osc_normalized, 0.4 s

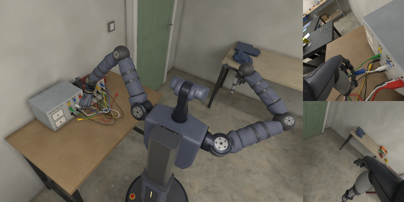R 505 -186 397, 0 0 -100, 100 0 0, 96, tips 15 -12 123, 21 106 124, 4 106 125, -13 107 122, -28 104 102. L 38 667 141, 18 16 -97, 97 12 20, 0, tips 17 -38 107, 19 -52 108, 7 -45 62, -10 -43 55, -22 -42 51. Base. Camera -583 -149 1107, 66 32 -68, 49 -87 7

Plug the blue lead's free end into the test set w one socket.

[0.000, 0.000, 0.000, 0.000, 0.000, 0.000, -1.00, 0.000, 0.000, 0.000, 0.000, 0.000, 0.000, 0.000, 0.000, 0.000, 0.000, 0.000, 0.000, 0.000, 0.000, 0.000, 0.021, 0.010, -0.028, 0.001, -0.002, -0.020, 1.00, 0.000, 0.000, 0.000, 0.000, 0.000, 0.000, 0.000, 0.000, 0.000, 0.000, 0.000, 0.000, 0.000, 0.000, 0.000, 0.000, 0.000, 0.000]
